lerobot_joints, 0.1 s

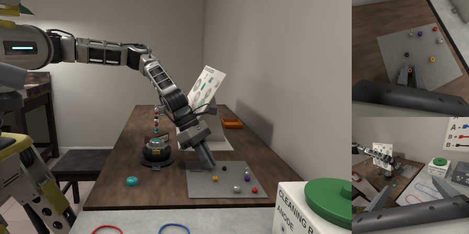R joints -11 47 61 129 -69 88 -28, 321 -336 313, 66 65 -38, 73 -68 9, 110. L joints 85 24 -112 81 -119 39 49, 588 64 21, 50 -25 -83, -45 -90 0, 13. Torso joints 390. Base. Camera 544 -606 346, -8 96 -27, 100 8 0
{"right_j1.pos": -10.7, "right_j2.pos": 46.8, "right_j3.pos": 61.2, "right_j4.pos": 129.0, "right_j5.pos": -68.6, "right_j6.pos": 88.5, "right_j7.pos": -28.1, "right_grip.pos": 100, "left_j1.pos": 85.2, "left_j2.pos": 24.2, "left_j3.pos": -112.1, "left_j4.pos": 81.2, "left_j5.pos": -118.9, "left_j6.pos": 39.0, "left_j7.pos": 49.4, "left_grip.pos": 12, "t1.pos": 390.5, "forward.pos": 0.0, "left.pos": 0.0, "turn_left.pos": 0.0}

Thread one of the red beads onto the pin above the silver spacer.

{"right_j1.pos": -10.7, "right_j2.pos": 46.8, "right_j3.pos": 61.3, "right_j4.pos": 129.1, "right_j5.pos": -68.6, "right_j6.pos": 88.5, "right_j7.pos": -28.1, "right_grip.pos": 100, "left_j1.pos": 86.9, "left_j2.pos": 25.3, "left_j3.pos": -111.5, "left_j4.pos": 83.4, "left_j5.pos": -118.0, "left_j6.pos": 40.5, "left_j7.pos": 49.3, "left_grip.pos": 7, "t1.pos": 390.5, "forward.pos": -0.2, "left.pos": 0.0, "turn_left.pos": 0.0}
